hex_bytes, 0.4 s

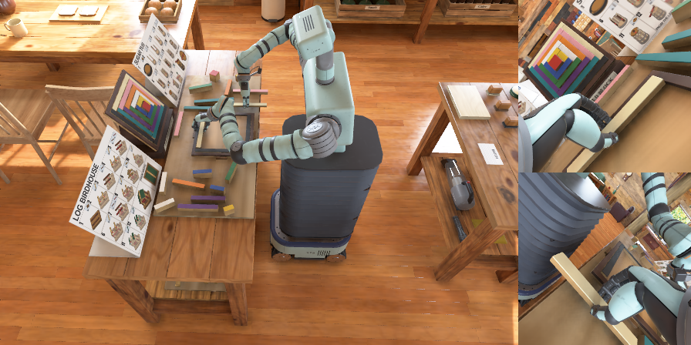R -69 1206 1319, 0 100 0, -2 0 -100, 14, tips 13 24 104, 17 52 105, 4 51 106. L -277 1209 1154, -17 99 -2, 98 17 -5, 14, tips 13 -25 104, 17 -52 105, 3 -52 105. Base. Camera 2048, -1 80 60, 100 1 0

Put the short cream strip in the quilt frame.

800800800800800800FF78008008008008008008008008007F77E2801800800800CC67F58EC84D8077648357FD79D81E800800800
